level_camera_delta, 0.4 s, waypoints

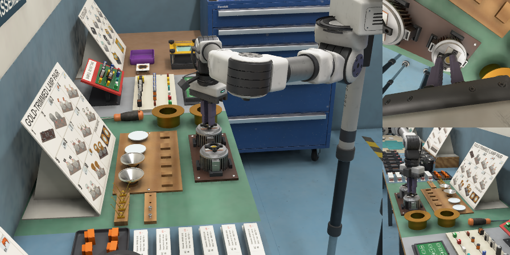R 36 648 1402, 0 100 0, -72 0 69, 15. Base. Camera 741, -1 43 90, 100 2 0

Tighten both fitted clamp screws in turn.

R500500512500392500500 B499500500
